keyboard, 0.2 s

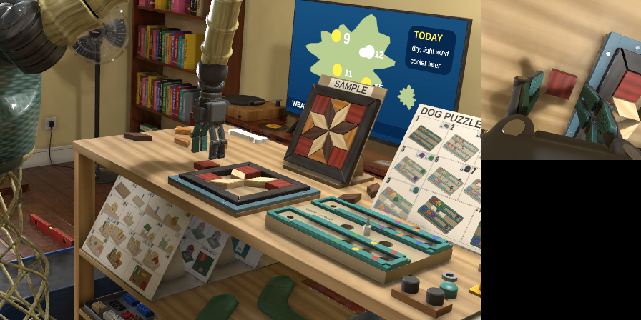R -57 528 1877, 0 100 0, 64 0 -77, 70. Base. Camera 1486, 2 28 96, 100 -7 0

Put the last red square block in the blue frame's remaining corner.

> f12 e1
